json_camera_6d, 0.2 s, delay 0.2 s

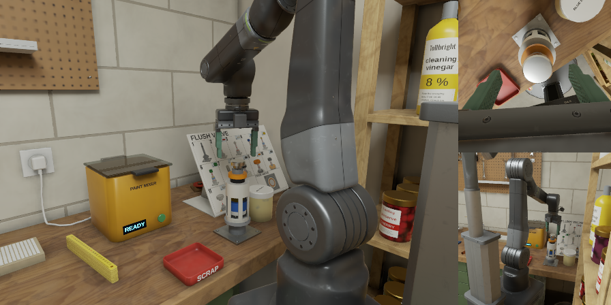R 20 0 794, -1 97 26, 98 -4 19, 87. Base. Camera 417, 0 -98 -21
{"arm": {"position": [0.020, 0.000, 0.794], "rotation": [-0.195, -0.256, 0.947, 0.981, -0.042, 0.191], "gripper": 0.087}, "base": [0.000, 0.000, 0.000]}

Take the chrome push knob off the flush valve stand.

{"arm": {"position": [0.024, 0.027, 0.802], "rotation": [-0.195, -0.208, 0.958, 0.981, -0.044, 0.191], "gripper": 0.059}, "base": [0.000, 0.000, 0.000]}
